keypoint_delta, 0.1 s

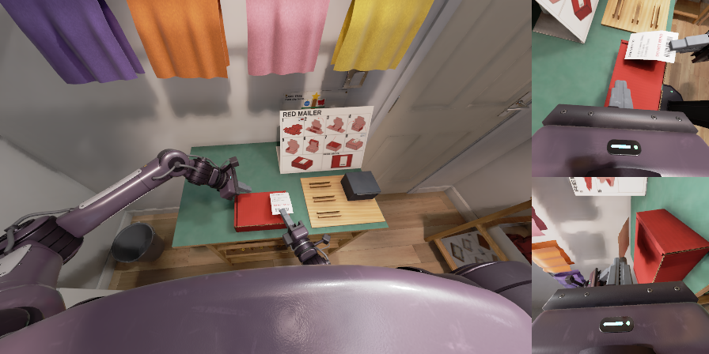R 63 612 253, -41 11 90, 1 99 -12, 0. L -69 589 339, 62 77 15, 24 0 -97, 0. Base. Head -5 56. Camera 1587, 0 83 56, 100 0 0

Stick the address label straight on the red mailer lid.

R455500498499508498499499499 L500500500501500496499500505 B500500500
